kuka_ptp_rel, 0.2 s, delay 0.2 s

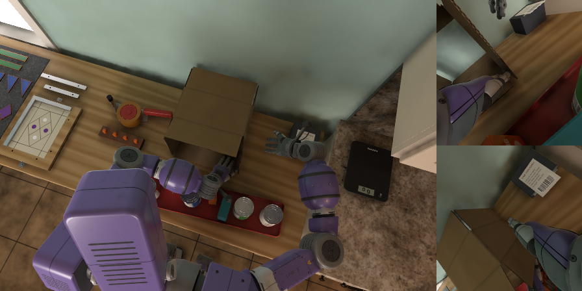R joints 84 52 -62 80 107 -67 100, 571 -167 227, 4 97 -23, 29 -23 -93, 28, tips 55 104 75, 27 141 101, 4 153 102, -18 145 97. L joints 82 12 -100 97 29 -78 90, 420 -72 2, -12 2 -99, -99 11 12, 30, tips 56 -104 74, 26 -144 97, 4 -155 100, -18 -145 97. Torso joints 479. Base. Camera 151 -141 1219, 33 10 -94, 31 -95 1

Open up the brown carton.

R: PTP_REL {A1 -0.04, A2 -0.06, A3 -0.06, A4 0.00, A5 -0.06, A6 0.05, A7 0.05}
R: GRIP(28.6)
L: PTP_REL {A1 2.32, A2 4.35, A3 0.23, A4 5.31, A5 1.80, A6 -1.18, A7 0.32}
L: GRIP(14.3)
L: SET_middle({middle_x 1.0, middle_y 2.8, middle_z 1.7})
